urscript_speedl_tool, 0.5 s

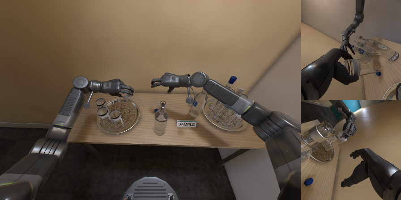R 62 440 494, -32 82 47, -92 -40 7, 92, tips 15 -7 124, 24 100 126, 7 100 126, -10 40 66, -21 39 59. L -129 447 450, 60 73 33, -80 56 21, 53, tips 17 -11 125, 24 -79 125, 7 -79 125, -10 -43 56, -22 -42 51. Base. Head 0 47. Camera 698, 0 74 67, 100 0 0

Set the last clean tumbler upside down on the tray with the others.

speedl(in_tool([0.006, -0.016, 0.053, 0.44, -0.17, -0.49]), a=5) # right
rq_move(11) # right
set_thumb([0.000, 0.000, 0.000]) # right
set_index([0.000, 0.000, 0.000]) # right
set_middle([0.000, 0.000, 0.000]) # right
set_ring([0.000, 0.000, 0.000]) # right
set_little([0.000, 0.000, 0.000]) # right
speedl(in_tool([0.027, 0.048, 0.031, -0.24, 0.05, 0.67]), a=5) # left
rq_move(153) # left
set_thumb([0.000, 0.000, 0.000]) # left
set_index([0.000, 0.000, 0.000]) # left
set_middle([0.000, 0.000, 0.000]) # left
set_ring([0.000, 0.000, 0.000]) # left
set_little([0.000, 0.000, 0.000]) # left
set_base([0.000, 0.000, 0.000])
set_head([0.00, 0.00])
